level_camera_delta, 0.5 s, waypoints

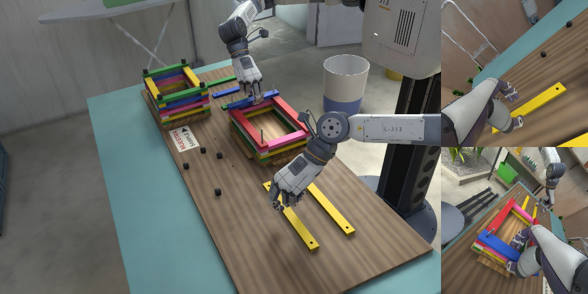R 43 650 1054, -2 100 -1, 38 0 -93, 30, tips 15 25 124, 23 70 125, 6 70 125, -10 42 57, -22 42 51. L 98 691 628, 0 100 0, 93 0 38, 36, tips 14 -21 124, 24 -72 125, 6 -72 125, -10 -40 66, -22 -40 60. Base. Camera 756, -6 63 78, 99 10 0

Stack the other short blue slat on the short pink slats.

R495480515500500500507t500496500i500502501m500502500r500499508l501498507 L500500499500500500501t500500500i500500500m500499500r500500500l500500500 B500501500
